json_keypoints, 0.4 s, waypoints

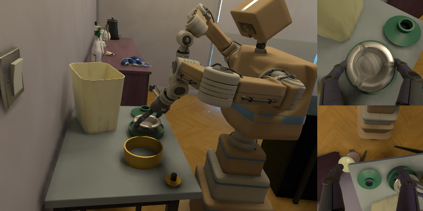R 341 -60 141, 0 0 -100, 0 100 0, 126, tips 0 -74 146, 0 74 147. L 468 117 55, 42 -36 -83, -65 -76 0, 110, tips 0 65 146, 0 -62 147. Base. Camera 459 1015 503, -3 -92 -38, -99 -1 10
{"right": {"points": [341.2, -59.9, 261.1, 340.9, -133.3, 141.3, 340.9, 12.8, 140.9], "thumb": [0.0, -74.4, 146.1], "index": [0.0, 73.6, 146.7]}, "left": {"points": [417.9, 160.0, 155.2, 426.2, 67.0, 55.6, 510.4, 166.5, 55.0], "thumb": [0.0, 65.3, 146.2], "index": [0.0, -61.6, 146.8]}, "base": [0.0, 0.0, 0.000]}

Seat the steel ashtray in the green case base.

{"right": {"points": [341.3, -59.8, 261.1, 341.0, -133.2, 141.2, 341.0, 12.9, 140.9]}, "left": {"points": [417.6, 158.5, 151.9, 430.7, 71.2, 52.2, 505.4, 159.5, 51.7], "thumb": [0.0, 55.3, 148.5], "index": [0.0, -46.7, 148.7]}}
